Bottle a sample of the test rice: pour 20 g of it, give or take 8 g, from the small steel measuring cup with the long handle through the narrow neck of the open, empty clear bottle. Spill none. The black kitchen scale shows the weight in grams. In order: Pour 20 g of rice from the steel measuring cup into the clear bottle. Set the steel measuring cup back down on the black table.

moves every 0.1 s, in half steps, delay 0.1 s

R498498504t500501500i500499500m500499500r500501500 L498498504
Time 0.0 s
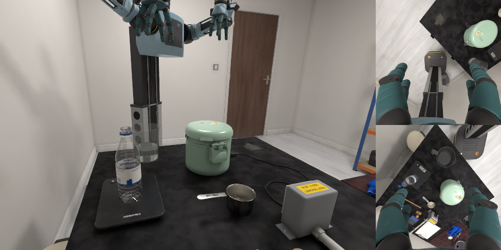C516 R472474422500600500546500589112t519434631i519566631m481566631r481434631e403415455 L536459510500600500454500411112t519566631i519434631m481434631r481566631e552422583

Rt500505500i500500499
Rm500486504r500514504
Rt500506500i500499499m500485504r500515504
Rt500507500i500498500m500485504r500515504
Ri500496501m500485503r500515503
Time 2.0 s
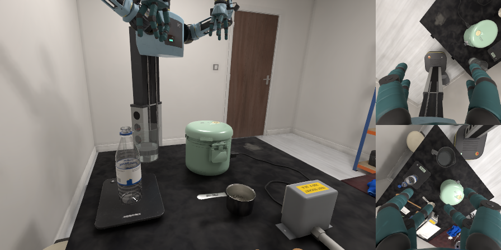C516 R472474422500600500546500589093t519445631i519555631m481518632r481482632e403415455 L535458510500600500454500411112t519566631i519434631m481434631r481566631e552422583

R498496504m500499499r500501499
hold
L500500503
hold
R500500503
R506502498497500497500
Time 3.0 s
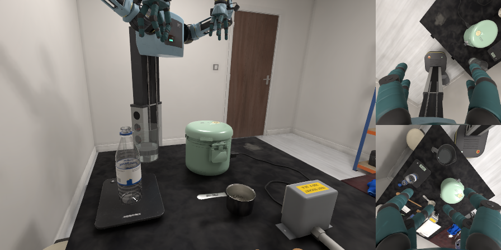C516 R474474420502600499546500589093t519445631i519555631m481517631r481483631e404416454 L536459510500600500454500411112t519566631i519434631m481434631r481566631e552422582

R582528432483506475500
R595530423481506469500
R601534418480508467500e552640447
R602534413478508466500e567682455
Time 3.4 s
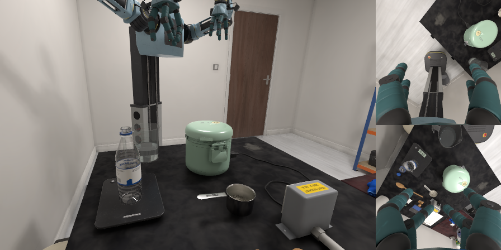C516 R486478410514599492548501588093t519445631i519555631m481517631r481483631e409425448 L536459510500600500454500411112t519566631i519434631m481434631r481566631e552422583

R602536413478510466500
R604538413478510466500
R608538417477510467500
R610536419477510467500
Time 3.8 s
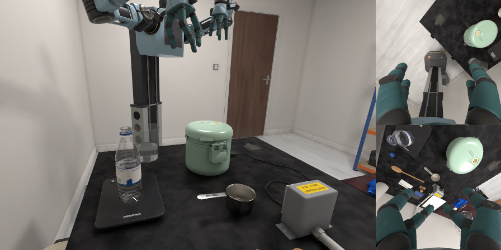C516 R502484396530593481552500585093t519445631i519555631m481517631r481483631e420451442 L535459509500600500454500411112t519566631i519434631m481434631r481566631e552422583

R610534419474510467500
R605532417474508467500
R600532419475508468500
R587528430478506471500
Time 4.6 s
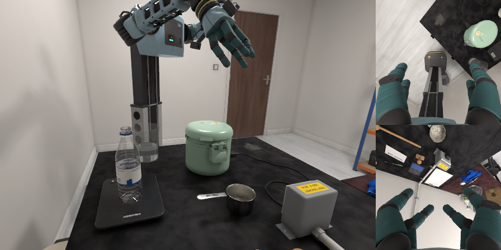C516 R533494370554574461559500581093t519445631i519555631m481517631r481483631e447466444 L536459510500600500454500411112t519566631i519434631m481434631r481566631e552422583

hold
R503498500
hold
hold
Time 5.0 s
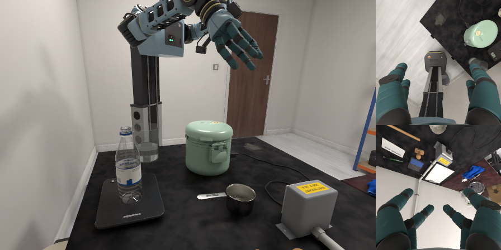C516 R535495369556572459559500581093t519445631i519555631m481517631r481483631e448466444 L536459510500600500454500411112t519566631i519434631m481434631r481566631e552422583

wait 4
R498496504
hold
R498496504
hold
hold
hold
Re498486494
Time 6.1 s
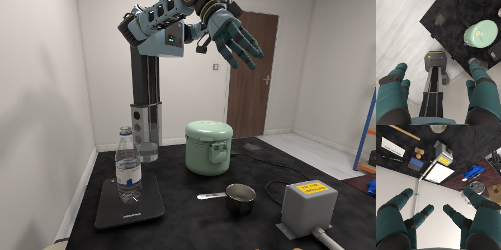C516 R535495369556572459559500580093t519445631i519555631m481517631r481483631e448466444 L536459510500600500454500411112t519566631i519434631m481434631r481566631e552422583

Re488468486
Re484454482
Re484450482
Re487450485
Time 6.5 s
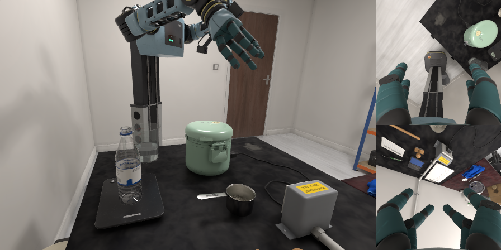C516 R535494369556572458559501581093t519445631i519555631m481517631r481483631e446461442 L536459510500600500454500411112t519566631i519434631m481434631r481566631e552422583

Re494454487
Re498456489
Re498454491
Re503458492
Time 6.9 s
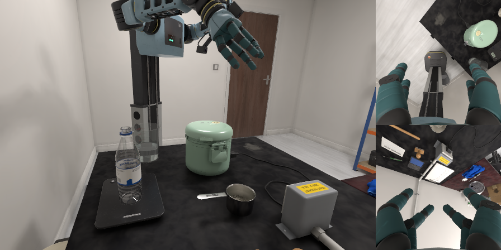C516 R535494369556572458559500580093t519445631i519555631m481517631r481483631e444453440 L536459510500600500454500411112t519566631i519434631m481434631r481566631e552422583

Re503458495
Re505460496
hold
hold
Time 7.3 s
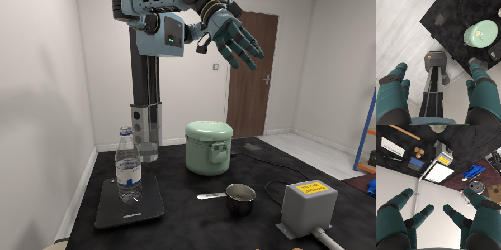C516 R535494369556571458559500581093t519445631i519555631m481517631r481483631e443448439 L536459510500600500454500411112t519566631i519434631m481434631r481566631e552422583

hold
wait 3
R498498504 L498500504
R498502504 L498504504
R498510504e508510501 L498512504e500512497
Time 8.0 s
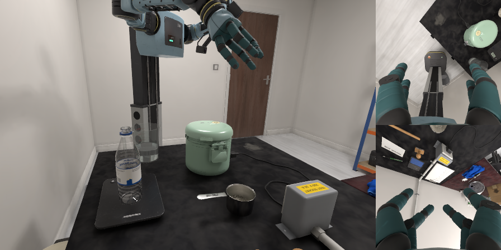C516 R535494369556572459559500580093t519445631i519555631m481517631r481483631e443446439 L536459510500600500454500411112t519566631i519434631m481434631r481566631e552422583

R498520504e508520501 L498522504e500522497
R498532504e506534500 L498532504e499534498
R498542504e506546500 L498544504e497546497
R498552504e506556500 L498554504e499556498
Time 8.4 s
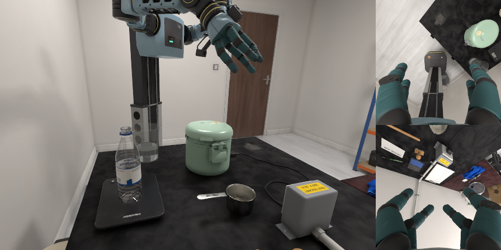C516 R535498369556572459559500580093t519445631i519555631m481517631r481483631e444450439 L535462510500600500454500411112t519566631i519434631m481434631r481566631e552426583

R498562504e508560501 L498564504e500562497
R498566504e508562501 L498566504e502562499
R500562506e508560501 L500562503e502560499
R500554506e507556502 L500556503e500554497
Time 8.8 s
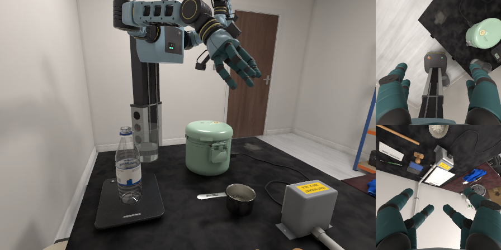C516 R535507369556572459559500580093t519445631i519555631m481517631r481483631e444457439 L535471510500600500454500411112t519566631i519434631m481434631r481566631e552434583

R500544506e506548500 L498548504e499548498
R498546504e506550500 L498548504e499550498
R498546504e506552500 L498548504e497552497
R498550504e506556500 L498552504e497556497
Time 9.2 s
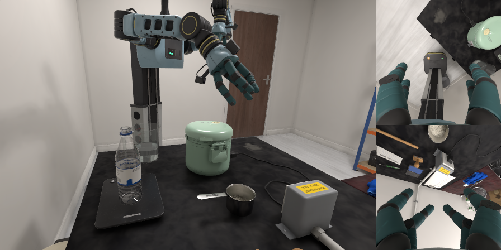C516 R535515369556572459559500581093t519445631i519555631m481517631r481483631e444465439 L535479510500600500454500411112t519566631i519434631m481434631r481566631e552441583

R500554503e506560500 L500556503e497560497
R500558503e506564500 L500560503e499562498
R498560504e506564500 L498562504e500564497
R498554504e506560500 L498556504e500558497
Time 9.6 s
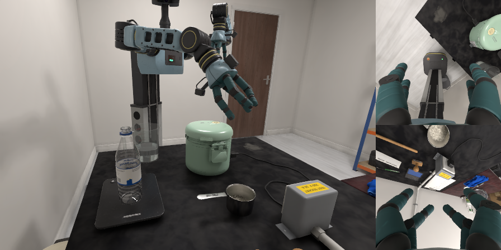C516 R535524369556572459559500580093t519445631i519555631m481517631r481483631e444474439 L536488510500600500454500411112t519566631i519434631m481434631r481566631e552450583

R498552504e506554500 L498552504e500554497
R498546504e506550500 L498548504e499550498
R498548504e506552500 L498550504e497552497
R498550504e506556500 L500554503e497556497
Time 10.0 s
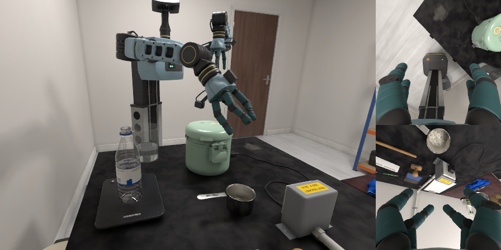C516 R535533369556572459559500580093t519445631i519555631m481517631r481483631e444483439 L535497510500600500454500411112t519566631i519434631m481434631r481566631e552459583

R498556504e506560500 L500558503e499560498
R498558504e506562500 L500560503e500562497
R498554504e506558500 L498554504e500556497
R500548503e506552500 L498550504e499552498
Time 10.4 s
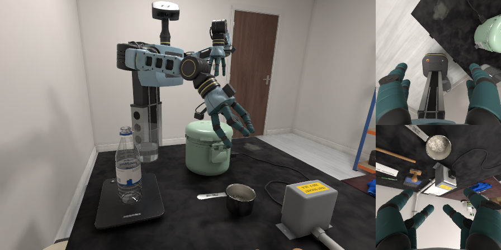C516 R535542369556572459559500580093t519445631i519555631m481517631r481483631e444492439 L536506510500600500454500411112t519566631i519434631m481434631r481566631e552468583

R500548503e506554500 L498550504e497554497
R498552504e506558500 L500554503e497558497
R498556504e506562500 L500558503e499560496
R498556504e506558500 L500556503e500558497
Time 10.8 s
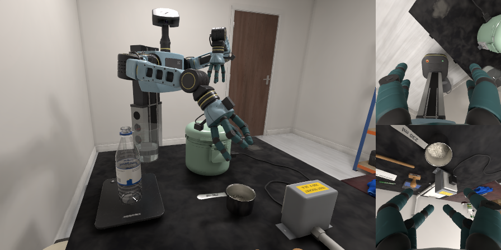C516 R535550369556572459559500581093t519445631i519555631m481517631r481483631e444500439 L535514510500600500454500411112t519566631i519434631m481434631r481566631e552476583

R500552503e506554500 L498552504e499554498
R500550503e506556500 L498552504e499554498
R498550504e506558500 L498554504e497556497
R498552504e506560500 L500554503e497558497
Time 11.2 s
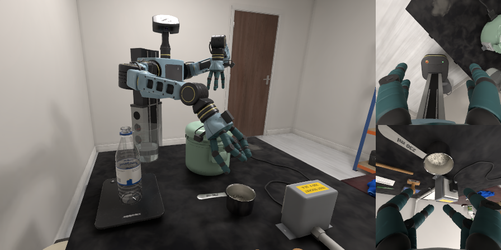C516 R535559369556572459559500581093t519445631i519555631m481517631r481483631e444509439 L536523510500600500454500411112t519566631i519434631m481434631r481566631e552485583

R498548504e503558500 L498550501e497558497
R500542503e503554500 L498542501e496552495
R500532503e504542499 L498532504e497540497
R498520504e506528500 L498522504e497526497
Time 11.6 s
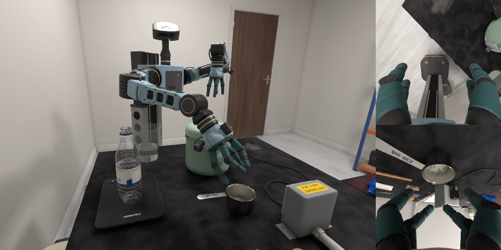C516 R535567369556572459559500580093t519445631i519555631m481517631r481483631e444517439 L536531510500600500454500411112t519566631i519434631m481434631r481566631e552494583

hold
hold
hold
hold
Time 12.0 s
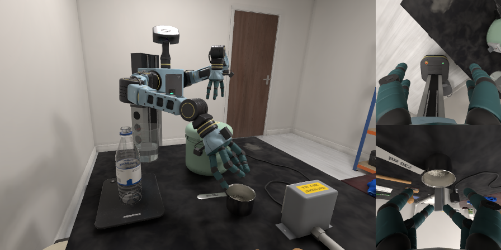C516 R535569369556572459559500580093t519445631i519555631m481517631r481483631e444521439 L535533510500600500454500411112t519566631i519434631m481434631r481566631e552497583

R500506500
R503512500
R504524499
R507534496
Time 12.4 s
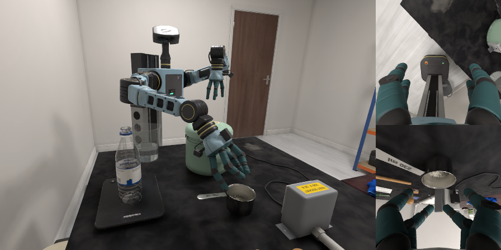C516 R535571369556572459559500581093t519445631i519555631m481517631r481483631e444521439 L535533510500600500454500411112t519566631i519434631m481434631r481566631e552497583

R510540494500502500500
R513542491
R516540491
R518534490500500500500
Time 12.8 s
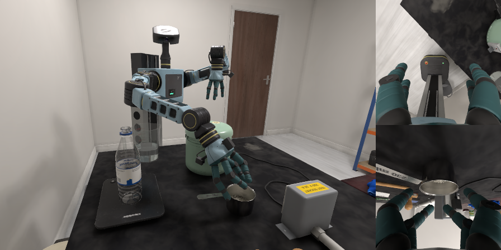C516 R537577367556572459560500580093t519445631i519555631m481517631r481483631e448523440 L535533510500600500454500411112t519566631i519434631m481434631r481566631e552497583

R516528491
R515522493
R509516495
R506510498
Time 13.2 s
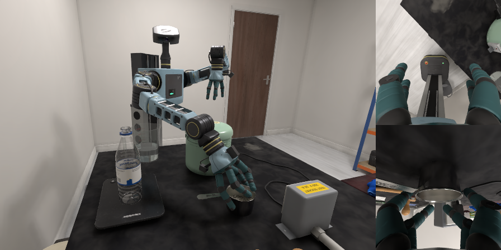C516 R540582365556572459559499580093t519445631i519555631m481517631r481483631e455527441 L535534510500600500454500411112t519566631i519434631m481434631r481566631e552497583

hold
R501502502
hold
R500502503r500499501
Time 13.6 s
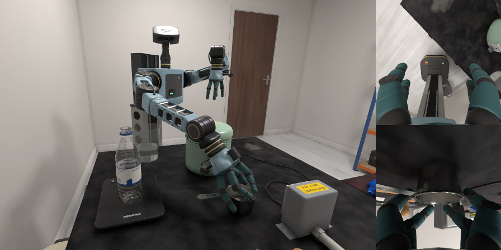C516 R540582365556572459560500580093t519445631i519555631m481517631r481484631e458528442 L535533510500600500454500411112t519566631i519434631m481434631r481566631e552497583

hold
Rm500500501
Rt500507500i500494500
Rt500512500i500487502r500498501
Ri500487502
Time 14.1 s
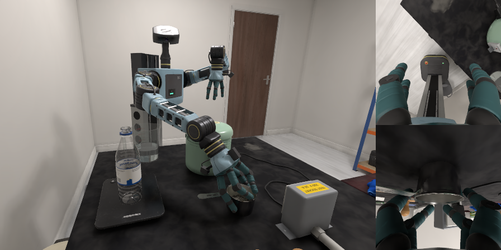C516 R540582365556572459560500580087t519449631i519552631m481517631r481483631e458528442 L535533510500600500454500411112t519566631i519434631m481434631r481566631e552497582

Ri500488501
Ri500491500m500501500r500498500
Rt500503500i500490500
Rt500505499i500487500m500502499r500499499
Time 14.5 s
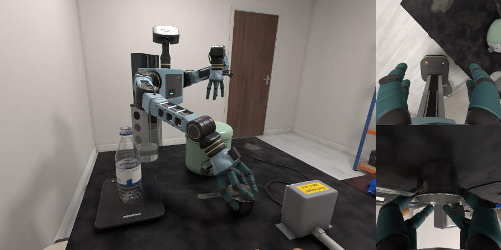C516 R541582365556572459560500580072t519455631i519544633m481516631r481483632e458528442 L535534510500600500454500411112t519566631i519434631m481434631r481566631e552497582

hold
hold
Rt500502501m500501501r500501501
Rt500504501r500502501
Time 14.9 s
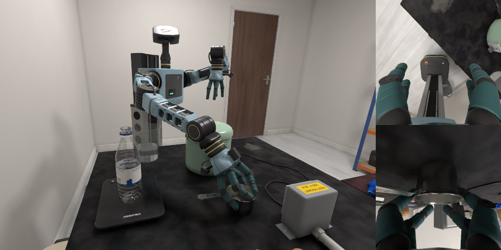C516 R541583365556572459560500580071t519456630i519543633m481517630r481482630e458528442 L535534510500600500454500411112t519566631i519434631m481434631r481566631e552497582

Rt500505502m500499502r500504501
Rt500507502r500505501
Rt500509501
Rt500510499r500506499
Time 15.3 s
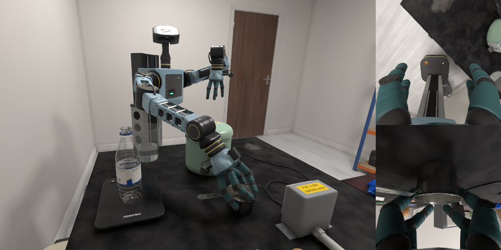C516 R541582365556572459560500580071t519456632i519543633m481516632r481483632e458528442 L535533510500600500454500411112t519566631i519434631m481434631r481566631e552497582

hold
R497498505
R492492507
R484478512501498504500
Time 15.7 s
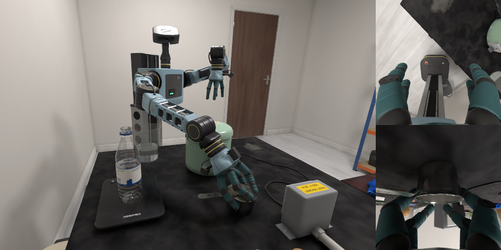C516 R540582365556572458560500580070t519457632i519544633m481517632r481484632e458528442 L535534510500600500454500411112t519566631i519434631m481434631r481566631e552497582

R473460515501496504500m500500499r500497499
R460438518504492507500m500502499
R449420523505486512500m500505499
R437406525506480516500m500505499
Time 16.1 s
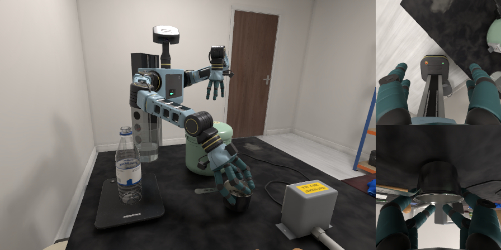C516 R536577366555574460558501582070t519457631i519544633m481517631r481484631e449523440 L535534510500600500454500411112t519566631i519434631m481434631r481566631e552497583

R430398529509474519500m500502499
R423392530511470522500m500498500
R420388529512466524500
R418386531511464525500
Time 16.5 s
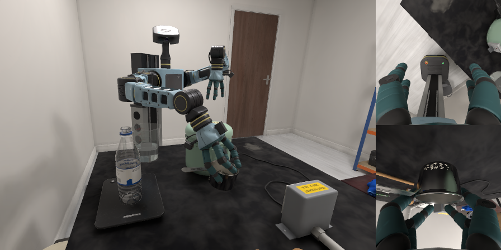C516 R526562370552580470547503588070t519457631i519544633m481519631r481483631e440517439 L535534510500600500454500411112t519566631i519434631m481434631r481566631e552497583

R418386531512464526500
R417390532511462528500
R414396532512462529500
R411406534509458532500
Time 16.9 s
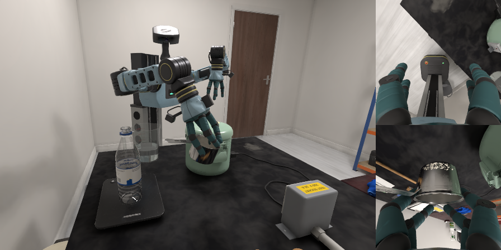C516 R514547374545587483531503595070t519457631i519544633m481518631r481483631e438513439 L535534510500600500454500411112t519566631i519434631m481434631r481566631e552497583

R407416536509456535500
R404430535506452537500
R400440534503450540500
R399450529500448543500
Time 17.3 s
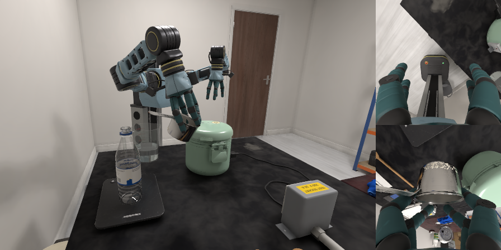C516 R500534379532595495508502600070t519457631i519544633m481517631r481483631e439507439 L535534510500600500454500411112t519566631i519434631m481434631r481566631e552497583

R399454524497446545500
R403460513494446545500
R406464502491446545500e501470507
R411472489488446544500e498472507
